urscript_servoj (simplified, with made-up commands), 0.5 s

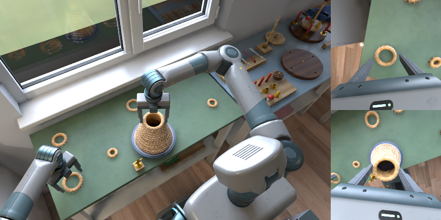R joints 96 17 -83 108 -81 97 -58, 511 1 206, -1 0 -100, -50 -86 0, 97. L joints 91 69 -101 113 -94 80 -111, 516 427 47, 0 0 -100, 43 -90 0, 100. Torso joints 607. Base. Camera 31 286 1131, 45 -32 -83, -53 -85 4
right: servoj([1.6832, 0.2993, -1.4482, 1.8838, -1.4167, 1.6848, -1.0149])
right: rq_move(62)
left: servoj([1.5816, 1.2124, -1.7670, 1.9646, -1.6403, 1.3977, -1.9417])
left: rq_move(57)
set_torso([0.607])
set_base([0.000, 0.000, 0.0000])

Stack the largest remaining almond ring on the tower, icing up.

right: servoj([1.6762, 0.2994, -1.4530, 1.8877, -1.4248, 1.6798, -1.0127])
right: rq_move(68)
left: servoj([1.5521, 1.2001, -1.8182, 1.9483, -1.6803, 1.3229, -1.9373])
left: rq_move(63)
set_base([0.000, 0.000, -0.0003])
